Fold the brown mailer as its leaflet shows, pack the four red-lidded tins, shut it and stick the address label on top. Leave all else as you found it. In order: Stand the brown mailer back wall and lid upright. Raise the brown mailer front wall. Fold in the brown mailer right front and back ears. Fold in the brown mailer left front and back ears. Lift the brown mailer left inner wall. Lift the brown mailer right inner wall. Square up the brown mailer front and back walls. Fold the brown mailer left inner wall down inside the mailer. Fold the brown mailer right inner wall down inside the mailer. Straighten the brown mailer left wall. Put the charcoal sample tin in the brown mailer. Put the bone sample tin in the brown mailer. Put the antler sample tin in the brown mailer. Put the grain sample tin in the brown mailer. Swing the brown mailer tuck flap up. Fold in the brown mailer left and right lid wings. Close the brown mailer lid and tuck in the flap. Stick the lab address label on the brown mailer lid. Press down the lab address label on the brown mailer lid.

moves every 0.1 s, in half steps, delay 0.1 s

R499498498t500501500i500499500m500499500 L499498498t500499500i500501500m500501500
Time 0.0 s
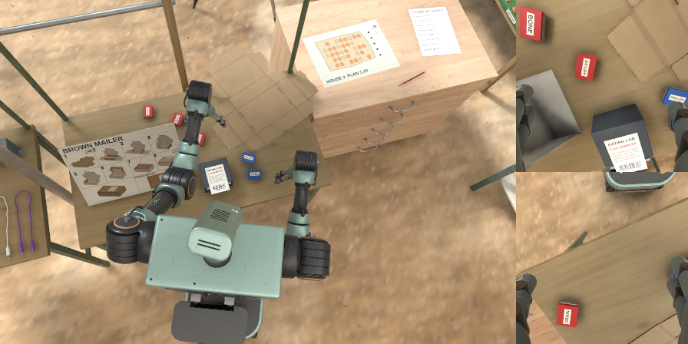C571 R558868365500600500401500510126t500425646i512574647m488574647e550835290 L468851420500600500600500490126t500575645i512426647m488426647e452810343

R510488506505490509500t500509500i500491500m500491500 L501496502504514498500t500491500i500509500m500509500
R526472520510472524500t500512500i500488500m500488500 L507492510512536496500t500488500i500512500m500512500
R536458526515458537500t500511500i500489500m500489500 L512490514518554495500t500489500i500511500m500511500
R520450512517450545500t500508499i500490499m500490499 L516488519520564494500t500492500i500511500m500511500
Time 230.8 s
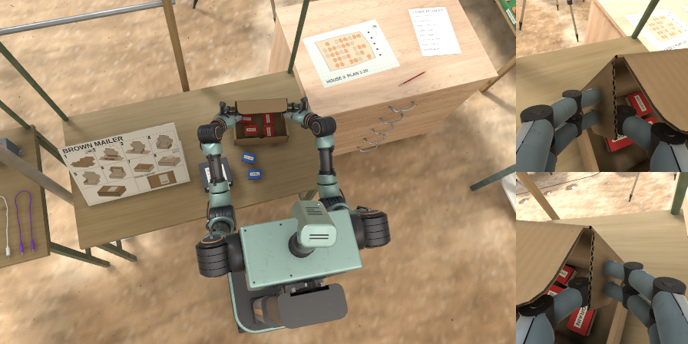C571 R551860442452561562587522545000t500493644i512510645m488508646e590860335 L497860437537561570593477470000t500508644i512492646m488492646e487856324

hold
hold
R480500497498492501500 L520502499497504499500
R475500495499490503500 L522502495
R477506490505490504500 L524506490504504498500
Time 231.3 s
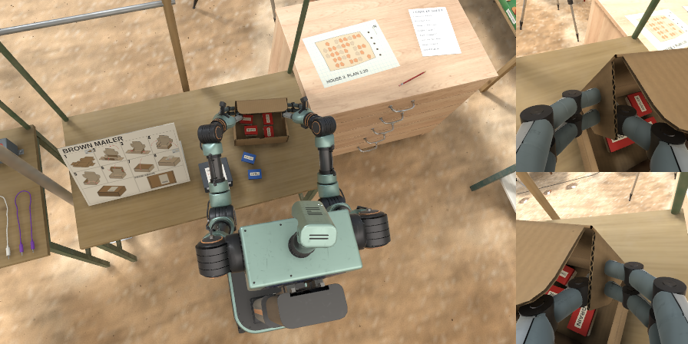C571 R550860442452562562586522545000t500493644i512510645m488509646e590859335 L497860437536561570593477471000t500508644i512491646m488492646e488855324

R479512482513492504500 L521514484510506497500
R481518476517492502500 L521520480514510497500
R481520476517492502500 L521522480516512496500
R483522480515492503500 L520524483516512496500
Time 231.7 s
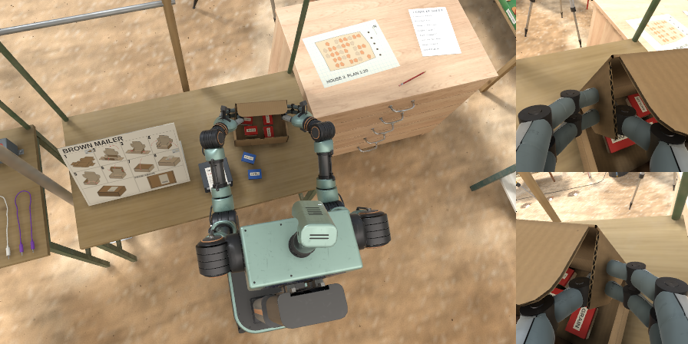C571 R550861440451556567586519547000t500494644i512512646m488509646e590862329 L498861434535557574594480471000t500507644i512490646m488491646e490858318

R484524481513492504500 L519526484514510497500
R485526481511492503500 L519528484511508499500
R489526483508492503500 L515528485507506501500
R495522487505494502500 L508524489504504503500
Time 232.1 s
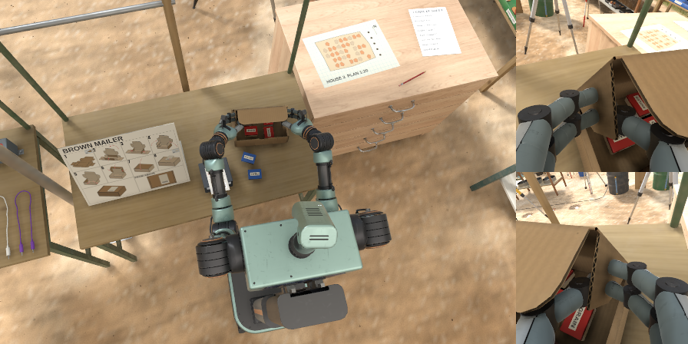C571 R550865436451547573586513549000t500494644i512513647m488510646e590865318 L498864430536547581593484467000t500507644i512489647m488491646e491862308

R500520491502494499500 L503522492501502502500
R499512494 L503516496
R496508497
hold
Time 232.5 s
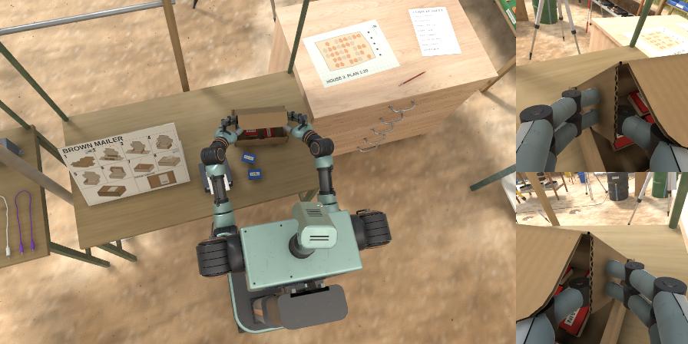C571 R551867434450545574586512550000t500494644i512511646m488510646e591865316 L498866429535545582594486468000t500507644i512491646m488491646e492863306

L504508500
R493506499498496501500t500517490i500483493m500485493
Rt500506497i500494498m500495498
Rt500499500i500501500m500501500
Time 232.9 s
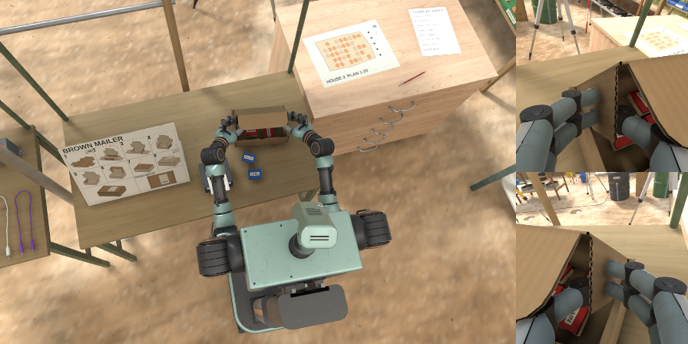C571 R551867434450544574585512551000t500494644i512511646m488510646e592865317 L498866429535545582594486468000t500507644i512491646m488491646e491863306

R495506498t500498500i500502500m500502500
Rt500497500i500503500m500503500
Rt500496500i500503500m500504500
Rt500486500i500511500m500513500
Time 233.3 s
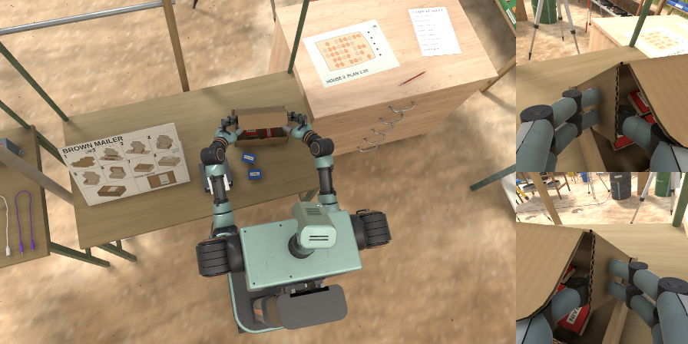C571 R550867434449545573585513551006t500491644i512515646m488513646e592865317 L498867429535545582594486468000t500508645i512491646m488492646e491863306

Rt500478501i500522500m500523500
Rt500478501i500527499m500528499
Ri500513500m500515500 L504508498t500476485i500521491
Rt500492500i500503500m500503500
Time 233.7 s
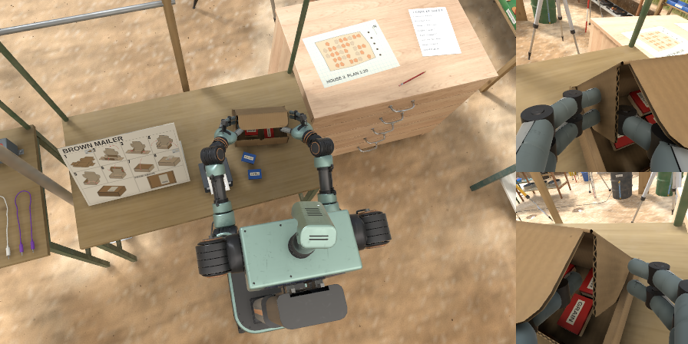C571 R550868434449545573585513552051t500469646i512537646m488536646e592865317 L498867429535545582594486468000t500508645i512492646m488492646e492863306

Ri500497500
R503498496i500497500
R511490486
R519482472
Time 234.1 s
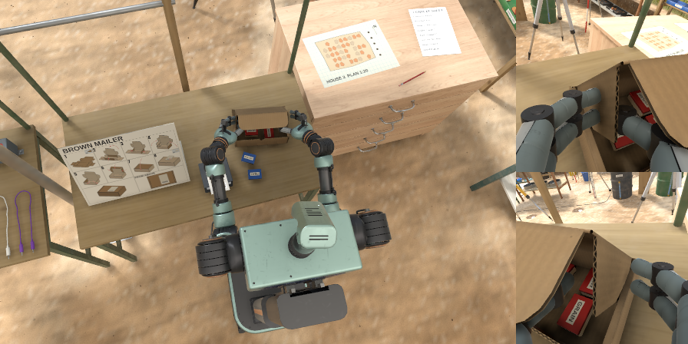C571 R550867434449545573585513552055t500464645i512536646m488536646e592865317 L498867429535545582594486467000t500508645i512492646m488492646e492863306

R526478464
R529476465
R544476472
R558476486500496500500
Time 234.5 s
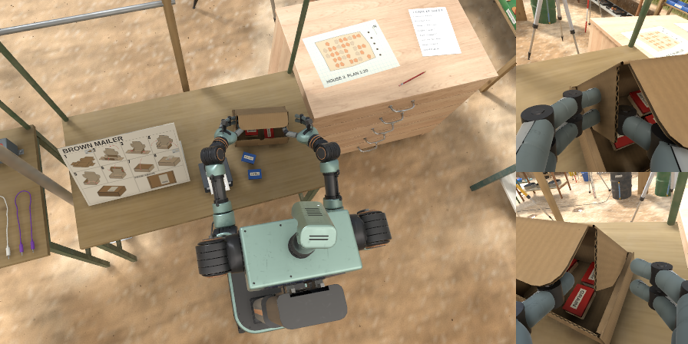C571 R556863427449545573585513552055t500464645i512535646m488536646e597866312 L498867429535545582593486467000t500508645i512492646m488492646e492863306

R561474500496482497500
R551468512492464493500
R524466519489446488500
R496466522486432487500
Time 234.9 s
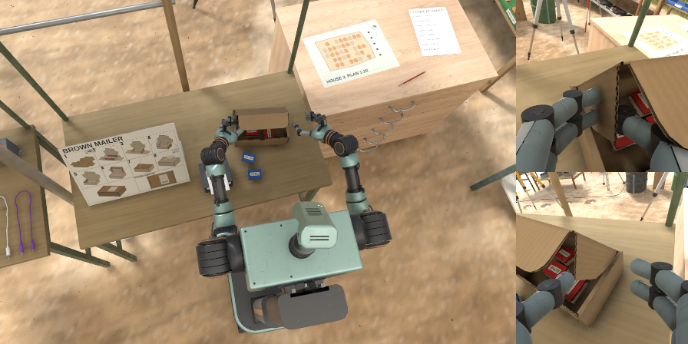C571 R567858428439550561575512565055t500464645i512535646m488536646e620863320 L498867429535545582593486467000t500508645i512492646m488492646e492863306

R477464521486426487500
R473460521485424485500
R472464519485428485500
R469466518485430485500
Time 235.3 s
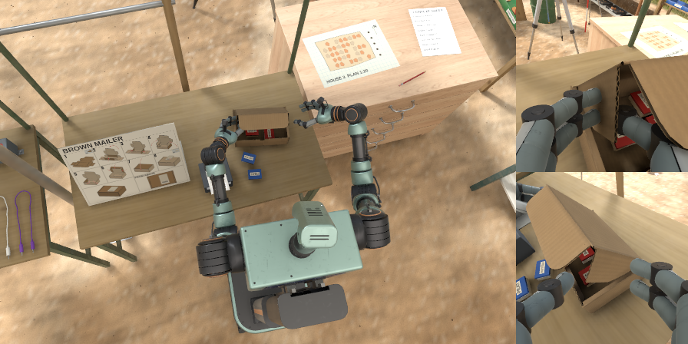C571 R563851431423561520535514593055t500464645i512535646m488536646e620852345 L498867429535545582593486467000t500508645i512492646m488492646e492863306

R460470514486436487500
R447474512489444488500
R433484506491456491500
R420496499495478496500
